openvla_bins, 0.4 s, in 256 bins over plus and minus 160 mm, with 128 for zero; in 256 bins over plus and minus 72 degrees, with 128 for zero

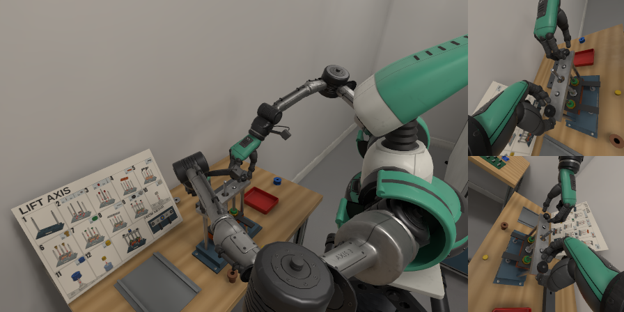R 32 66 888, -1 85 53, -84 28 -47, 31, tips 15 24 124, 23 70 125, 6 70 125, -10 40 65, -22 40 58. L -87 137 766, -2 86 52, 4 52 -85, 32, tips 15 -23 125, 24 -70 125, 6 -70 125, -10 -41 64, -22 -40 57. Base. Camera 1498, 1 -86 -51

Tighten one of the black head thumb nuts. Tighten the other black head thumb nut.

129 128 129 129 68 91 82 128 128 128 128 128 128 128 128 128 128 128 128 128 128 129 128 129 128 129 76 96 84 128 128 128 128 128 128 128 128 128 128 128 129 129 129 130 128 128 128
